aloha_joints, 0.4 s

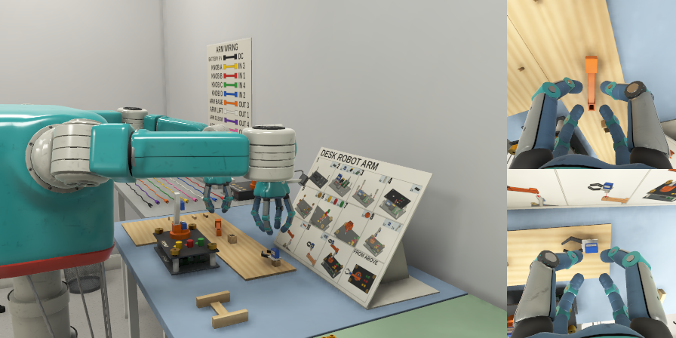R joints 81 48 -71 92 -94 91 26, 503 -200 96, 1 -7 -100, -83 -56 3, 35, tips 0 -24 123, 24 0 123, 0 24 124, -24 0 123. L joints 85 35 -77 79 -92 84 77, 526 115 70, 1 1 -100, 96 29 1, 35, tips 0 24 123, 24 0 123, 0 -24 123, -25 0 123. Torso joints 380. Base. Camera -148 -1095 450, 54 82 -19, 83 -55 -1
[1.485, 0.611, -1.343, 1.374, -1.598, 1.469, 1.351, 0.28, 0.000, 0.024, 0.123, 0.024, 0.000, 0.123, 0.000, -0.024, 0.123, -0.025, 0.000, 0.123, 1.412, 0.841, -1.243, 1.608, -1.637, 1.594, 0.455, 0.28, 0.000, -0.024, 0.123, 0.024, 0.000, 0.123, 0.000, 0.024, 0.124, -0.024, 0.000, 0.123, 0.380, 0.000, 0.000, 0.000]

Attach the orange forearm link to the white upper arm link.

[1.421, 0.573, -1.380, 1.342, -1.650, 1.402, 1.346, 0.22, 0.000, 0.020, 0.123, 0.020, 0.000, 0.123, 0.000, -0.020, 0.123, -0.020, 0.000, 0.123, 1.412, 0.841, -1.243, 1.609, -1.637, 1.594, 0.456, 0.28, 0.000, -0.024, 0.123, 0.024, 0.000, 0.123, 0.000, 0.024, 0.124, -0.024, 0.000, 0.123, 0.380, 0.000, 0.000, 0.000]
